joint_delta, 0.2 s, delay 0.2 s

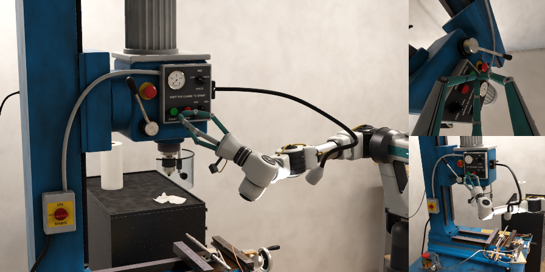R joints 86 2 -84 38 -36 -89 65, 850 -187 1536, 52 -71 48, 9 61 79, 4, tips 0 -8 199, 7 4 200, -7 4 199. Torso joints 480. Base. Camera 1825 1407 1847, -54 -82 -19, -83 55 1

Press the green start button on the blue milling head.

R509508501474501531515501t500501500i500500499m500500500 B500500500
